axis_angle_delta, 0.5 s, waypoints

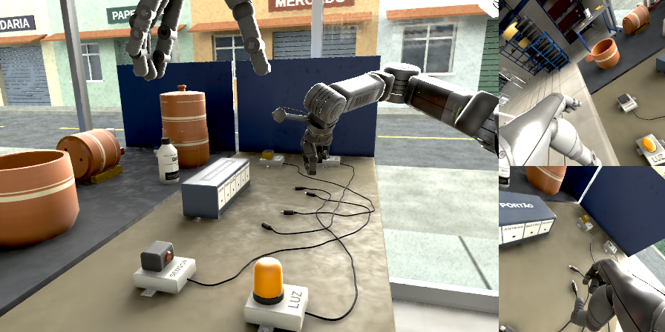R 499 -350 78, 0 1 -100, 22 -98 -1, 15, tips 17 26 107, 17 68 108, 6 43 75, -10 40 66, -22 39 60. L 578 199 356, 0 0 -100, -100 0 0, 96, tips 15 12 123, 21 -106 124, 4 -106 125, -13 -107 122, -28 -104 102. Base. Camera 448 569 351, 22 -94 -26, -98 -22 -3

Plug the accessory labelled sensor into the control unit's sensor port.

right position: -1.2 -2.1 -3.6; rotation: -0.01 0.00 -1.00 34.8; gripper: 1.5; thumb: 0.0 0.0 0.0; index: 0.0 0.0 0.0; middle: 0.0 0.0 0.0; ring: 0.0 0.0 0.1; little: 0.1 0.0 0.1
left position: 0.0 0.0 0.0
base: 0.0 0.0 0.0
